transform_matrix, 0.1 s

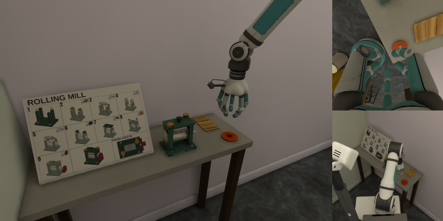R 580 -153 981, 0 0 -100, -55 -83 0, 41, tips 0 -28 146, 27 -8 146, 16 23 146, -17 23 147, -27 -8 147. Base. Camera 585 629 1364, 31 -83 -46, -94 -35 0
matrix: 0.835 -0.551 0.003 0.580 -0.551 -0.835 -0.002 -0.153 0.003 0.000 -1.000 0.981; gripper: 0.041; thumb: 0.000 -0.028 0.146; index: 0.027 -0.008 0.146; middle: 0.016 0.023 0.146; ring: -0.017 0.023 0.147; little: -0.027 -0.008 0.147
base: 0.000 0.000 0.000

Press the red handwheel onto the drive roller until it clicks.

matrix: 0.835 -0.551 0.003 0.579 -0.551 -0.835 -0.003 -0.154 0.004 0.001 -1.000 0.981; thumb: 0.000 -0.028 0.147; middle: 0.017 0.023 0.146; ring: -0.016 0.023 0.147; little: -0.027 -0.008 0.146
base: -0.018 -0.029 0.039
